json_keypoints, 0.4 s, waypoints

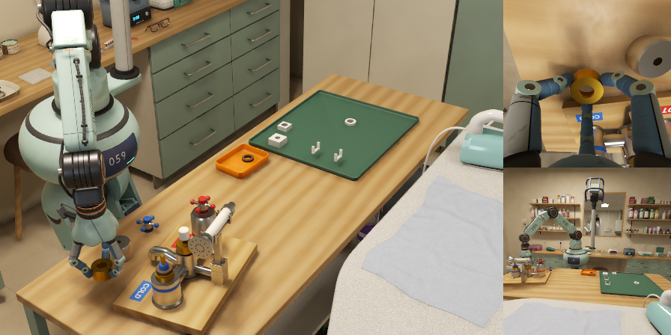R 416 -361 53, 0 1 -100, 42 91 1, 42, tips 0 -30 146, 25 14 146, -24 14 146. Base. Camera 1333 -1040 996, -51 67 -54, 81 59 -2
{"arm": {"points": [416.7, -361.8, 173.1, 403.4, -388.9, 52.9, 429.3, -333.0, 53.3], "thumb": [0.0, -30.0, 146.3], "index": [25.2, 14.0, 146.0], "middle": [-24.0, 13.7, 146.4]}, "base": [0.0, 0.0, 0.000]}

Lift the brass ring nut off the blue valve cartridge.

{"arm": {"points": [416.5, -362.1, 139.9, 406.4, -382.8, 19.9, 426.0, -340.4, 20.0], "thumb": [0.0, -16.4, 141.4], "index": [9.9, 3.3, 139.0], "middle": [-8.2, 4.1, 139.4]}}
